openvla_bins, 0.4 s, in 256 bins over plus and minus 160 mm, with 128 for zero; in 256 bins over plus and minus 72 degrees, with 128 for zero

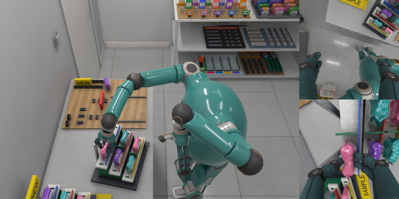R -235 257 1592, -18 65 74, 96 28 -1, 21, tips 0 -19 145, 12 18 146, -12 18 146. L 115 208 1205, 1 69 73, -25 -70 67, 126, tips 0 75 145, 12 -74 147, -12 -74 147. Base. Camera 1543, -1 -69 -73

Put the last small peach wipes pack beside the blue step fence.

128 130 130 128 128 128 42 128 126 128 128 130 128 128 130 128 128 128 128 128 128 128 255 128 128 128 128 128 128 128 128 128 128 128 128
